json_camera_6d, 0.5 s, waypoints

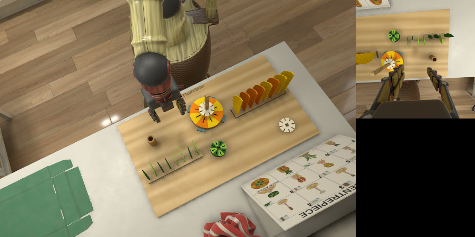R -30 -19 870, 10 33 94, -90 43 -5, 69. Camera 1028, -8 -33 -94
{"arm": {"position": [-0.030, -0.019, 0.870], "rotation": [0.418, 0.840, -0.346, -0.903, 0.427, -0.053], "gripper": 0.069}}

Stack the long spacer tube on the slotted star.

{"arm": {"position": [-0.104, 0.051, 0.935], "rotation": [0.412, 0.843, -0.346, -0.907, 0.416, -0.065], "gripper": 0.069}}
